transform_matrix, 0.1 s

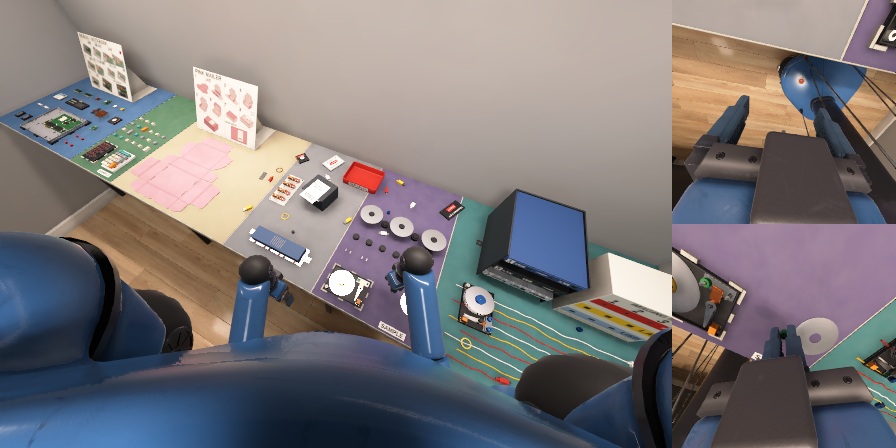R 341 -162 71, 0 -1 -100, 44 -90 0, 10. L 261 229 74, 0 0 -100, -33 -94 0, 94. Base. Camera 98 9 821, 52 7 -85, 14 -99 0
right matrix: 0.897 0.442 -0.005 0.341 0.442 -0.897 -0.008 -0.162 -0.007 0.005 -1.000 0.071; gripper: 0.010
left matrix: 0.943 -0.333 -0.002 0.261 -0.333 -0.943 0.001 0.229 -0.002 0.000 -1.000 0.074; gripper: 0.094
base: 0.000 0.000 0.000

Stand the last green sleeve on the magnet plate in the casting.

right matrix: 0.901 0.434 -0.006 0.351 0.434 -0.901 0.001 -0.110 -0.005 -0.004 -1.000 0.067; gripper: 0.006
